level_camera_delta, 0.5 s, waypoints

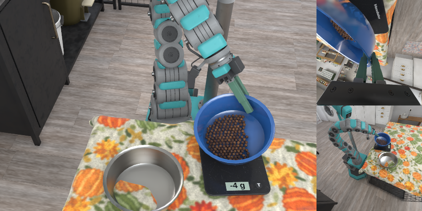R 242 697 631, 55 69 -48, 46 23 86, 10. Camera 1587, 0 74 67, 100 0 0

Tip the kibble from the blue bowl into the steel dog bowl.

R485455487509514482490
